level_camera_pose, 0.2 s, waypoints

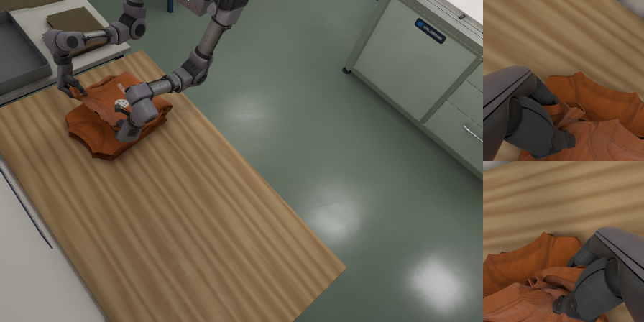R -451 1225 1023, 76 56 -35, -65 71 -28, 5, tips 9 31 125, 21 50 126, 5 52 126, -11 51 123, -28 48 110. L -290 1224 889, -49 56 67, 15 -70 69, 3, tips 12 -35 125, 21 -52 126, 5 -53 127, -11 -49 122, -28 -48 109. Base. Camera 1362, 14 84 53, 99 -16 0
R387806506576556465435571472005t500500500i500500500m500500500r500500500l500500500 L428806472451556567515430569003t500500500i500500500m500500500r500500500l500500500 B500500500

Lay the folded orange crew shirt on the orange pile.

R386808505576556467435572475000t511542481i498478489m500488494r501492496l499501500 L427807471452556568512428568000t507461481i498523489m500513493r501505497l500500501
